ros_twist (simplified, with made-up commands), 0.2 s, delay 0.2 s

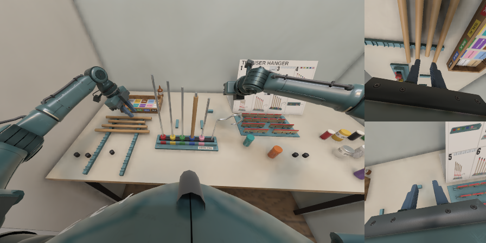R 627 -199 967, 74 3 -67, 4 -100 0, 35. L 555 277 883, 5 -38 -92, 99 -9 9, 25. Base. Head 3 46. Camera 110 4 1288, 70 3 -72, 5 -100 0

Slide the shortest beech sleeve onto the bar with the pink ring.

right_twist: {linear: {x: 0.000, y: 0.000, z: 0.000}, angular: {x: 0.00, y: 0.00, z: 0.00}}
right_gripper: {position: 0.035}
left_twist: {linear: {x: 0.010, y: 0.007, z: -0.031}, angular: {x: -0.08, y: 0.08, z: 0.06}}
left_gripper: {position: 0.025}
cmd_vel: {linear: {x: 0.000, y: 0.000}, angular: {z: 0.00}}
head: {pan: 0.00, tilt: 0.00}
